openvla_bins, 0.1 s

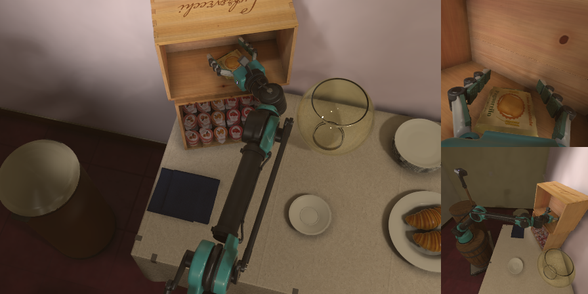R 15 -298 1557, -51 -66 55, 85 -48 21, 100. Camera 2408, -3 -45 -89

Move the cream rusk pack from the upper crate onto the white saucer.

129 131 128 122 131 127 247
